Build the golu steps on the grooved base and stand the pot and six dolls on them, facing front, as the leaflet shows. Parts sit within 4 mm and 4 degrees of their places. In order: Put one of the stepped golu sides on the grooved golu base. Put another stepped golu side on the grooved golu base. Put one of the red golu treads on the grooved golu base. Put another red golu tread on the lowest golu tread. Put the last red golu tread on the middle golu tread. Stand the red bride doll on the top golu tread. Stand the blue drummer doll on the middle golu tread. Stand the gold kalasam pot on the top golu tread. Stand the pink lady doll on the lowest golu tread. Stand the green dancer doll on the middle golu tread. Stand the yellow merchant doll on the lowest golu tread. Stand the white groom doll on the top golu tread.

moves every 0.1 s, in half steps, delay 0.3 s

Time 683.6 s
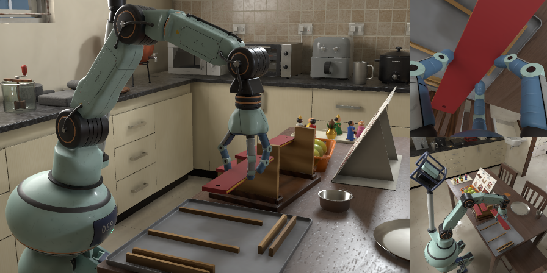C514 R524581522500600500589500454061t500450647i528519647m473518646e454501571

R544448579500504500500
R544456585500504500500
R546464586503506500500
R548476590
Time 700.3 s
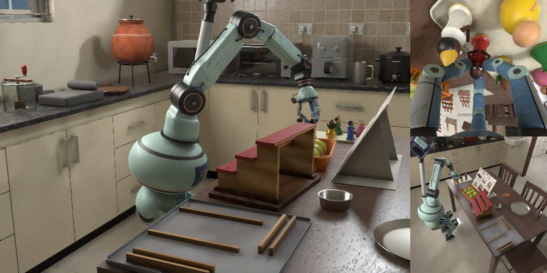C514 R612607762517592465599485508019t500480646i514508647m486508646e537504747

hold
hold
R495476486
R489454467
R479448440500498500500
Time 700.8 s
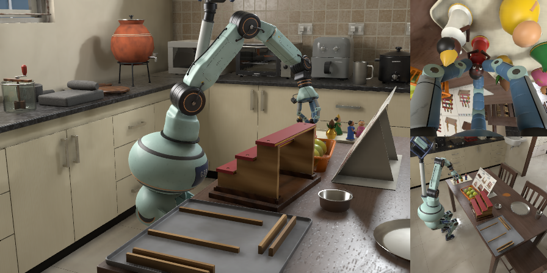C514 R612607762517592465599485508018t500480646i513507646m486508646e537504747

R472456417499496502500
R469460408499494502500
R465462405499494502500t500509496i491494495m509494495
R467464406499494502500
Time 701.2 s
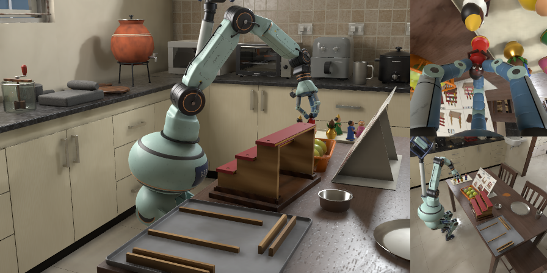C514 R607597750518592465598485510018t500480646i513507646m486508646e528497739

R468464405500492503500
R467464404500492503500
R467464406499492502500
R469464408499492502500
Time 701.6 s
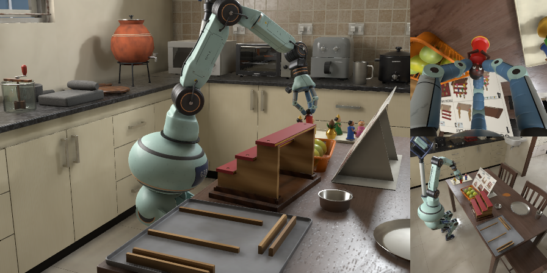C514 R600589729519592467598486516018t500480646i513507646m486508646e514490730

R468464405499492502500
R467466406499492502500
R467464404498490503500
R467462404498490503500
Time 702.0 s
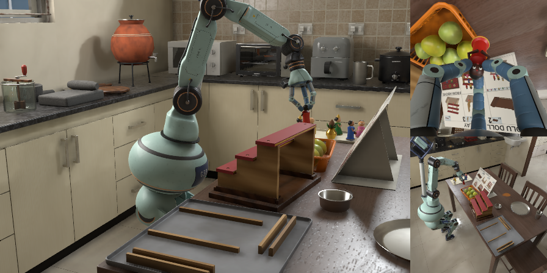C514 R593581708520593469597487522018t500480646i513507646m486508646e502486726

R467462404499490502500
R468464405499490502500i491493495
R468464405498490503500
R467464404498490503500
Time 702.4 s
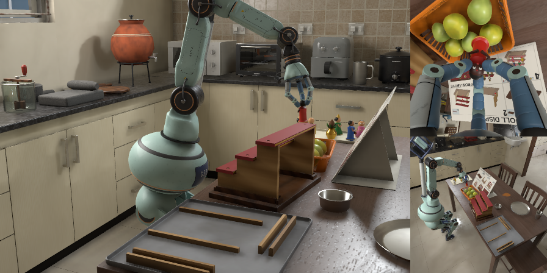C514 R585573687521593470595488530018t500480646i513507646m486508646e494484727

R467464404498490503500
R467464404498490503500
R467466406499490502500
R467466406499490502500
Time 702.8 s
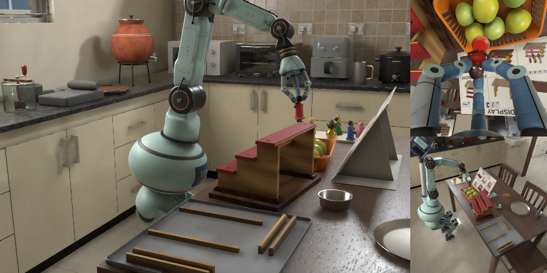C514 R578565666522593472592489537018t500480646i513507646m486508646e493484728

R467466404498490503500
R467466404498490503500
R467466404499490502500i491493495m508494496
R467472404499492502500
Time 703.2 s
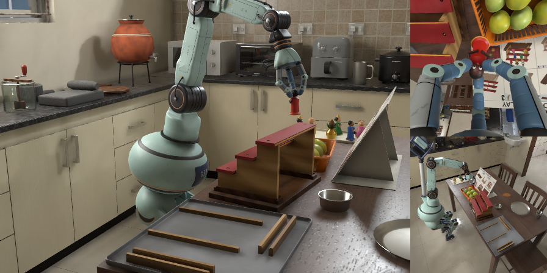C514 R571558645523594474589490544018t500480646i513507646m486508646e498485725

R465480402498492503500
R466490401498492503500
R466496401499492502500
R465502400499492502500
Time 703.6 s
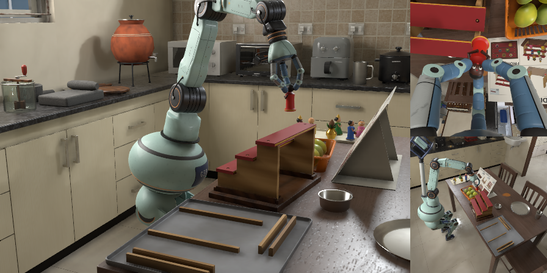C514 R563552624524594476586491551018t500480646i513507646m486508646e504488714

R464506397497492500500
R466510401497494500500
R467510404499494502500
R467512406499494502500
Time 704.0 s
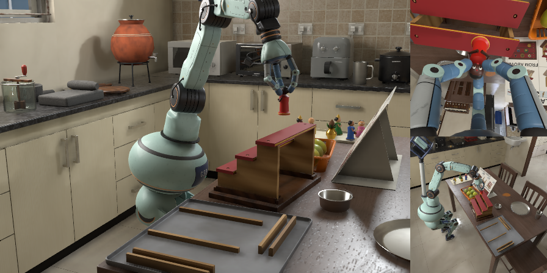C514 R555552601524594477582493556018t500480646i513507646m486508646e507495696

R471516411497496500500
R479524435
R487526461
R493516482
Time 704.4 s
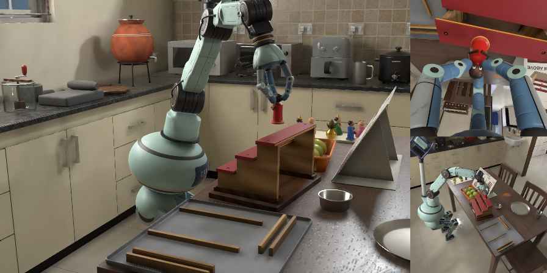C514 R548554581524594478580494560018t500480646i513507646m486508646e507507677

R499506494500498500500
hold
R500500500
hold
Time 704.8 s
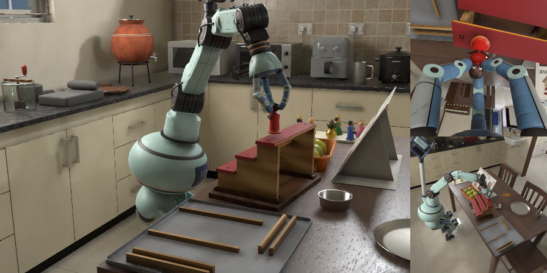C514 R546558575525594478579494560018t500480646i513507646m486508646e506511672

R503502502500502500500
R507506500502504501500
R507508500
R503510500502502501500
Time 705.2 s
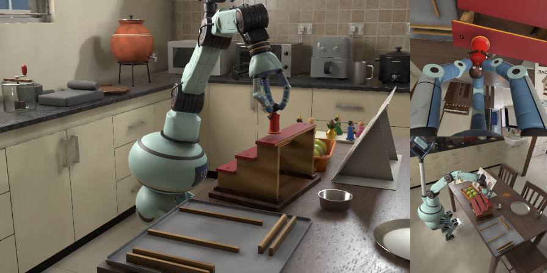C514 R546558575525594478580494560018t500480646i513507646m486508646e507511672

R502508501t500510496i492492495m507494497
R500506500
R500504500
R500504500
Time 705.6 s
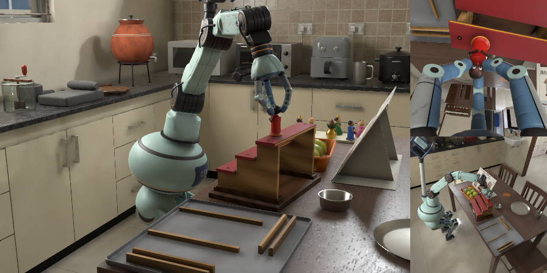C514 R547560575523595478581494559018t500480646i513507646m486508646e507512671

hold
R500502500
R501504498
R500500500
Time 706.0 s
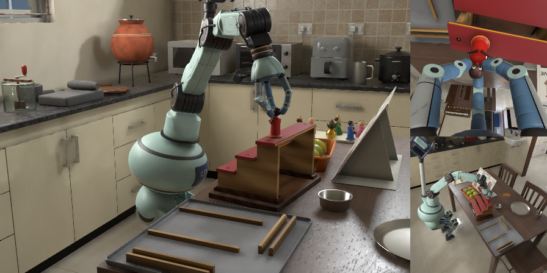C514 R547561575523595478581494559018t500480646i513507646m486507647e507512671

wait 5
Rt500508497i494495497m505495497
R501500498t500503499i498498499m502498499
Rt500499500i501500500m499501500
Rt500497500i503501500m497502500
Rt500495500i504502500m496502500
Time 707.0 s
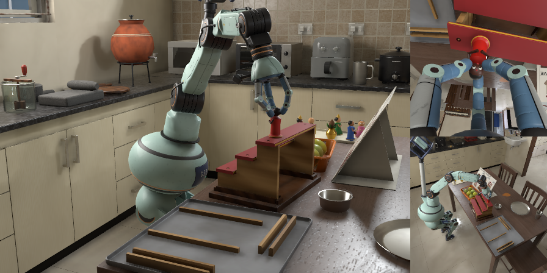C514 R547561575523595478581494559018t500480646i513507647m486507647e507512671

Rt500491500i510507500m491505500
Rt500495500i508506500m493504500
Rt500499500m495503500
hold
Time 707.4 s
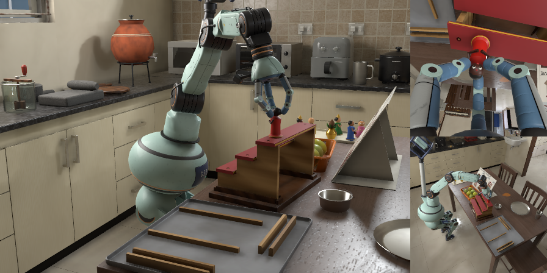C514 R547561575523595478581494559027t500475647i517508647m482510647e507512671

hold
R495468504t500494500i506503500m494504500
R495440511500498500500
R511446533500492503500
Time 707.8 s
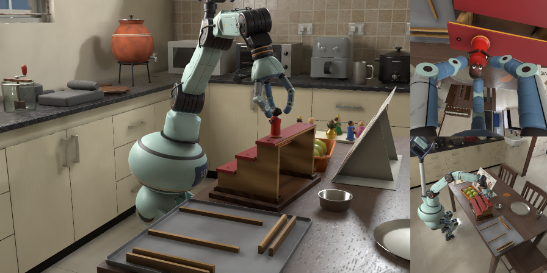C514 R547561575523595478581494559039t500472647i524514647m476513647e507512671

R531466555499486504500
R546492576499482504500
R552512588501480506500
R553524591500476507500
